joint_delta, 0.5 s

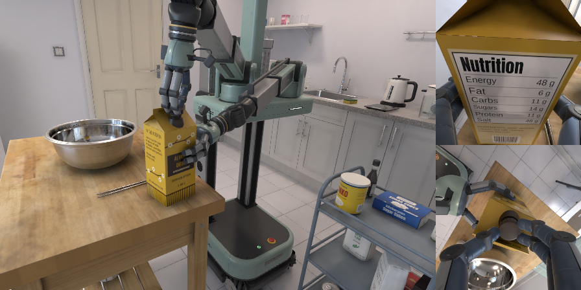R joints 49 108 222 -6 -108 -1, 433 -644 252, -8 -6 -99, 65 -76 0, 23, tips 0 -20 145, 12 21 146, -12 19 146. L joints -62 80 240 77 -17 10, 406 -637 129, 20 -95 -23, -98 -20 0, 88, tips 0 53 146, 12 -52 146, -12 -52 147. Torso joints 684. Camera 985 -902 386, -77 53 -36, 55 83 5

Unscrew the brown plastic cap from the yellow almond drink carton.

R499504495498510390485t500515494i500486496m500487496 L501499500499499500485t500465496i500530497m500530497
